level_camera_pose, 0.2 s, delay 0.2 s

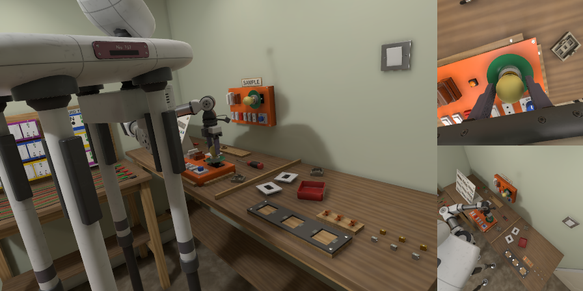R -66 348 1199, 0 100 0, 52 0 -85, 53. Base. Camera 465, -3 26 96, 99 13 0
R484587550500600500552500415053 B500500500

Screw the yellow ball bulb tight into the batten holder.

R484579550500600500552500415053
